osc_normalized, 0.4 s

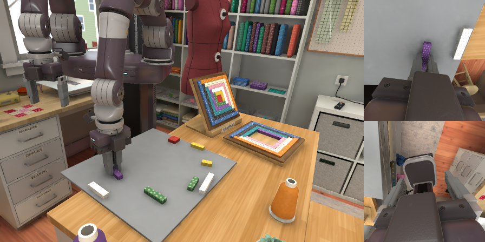R 332 -104 861, 0 0 -100, 0 -100 0, 94. L 456 155 729, 1 -1 -100, 80 -60 1, 15. Base. Camera 967 407 1130, -90 -11 -41, -15 99 5

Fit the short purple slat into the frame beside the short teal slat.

[0.000, 0.000, 0.000, 0.000, 0.000, 0.000, -1.00, 0.002, 0.002, 0.057, 0.000, 0.000, 0.000, 1.00, 0.000, 0.000, 0.000]
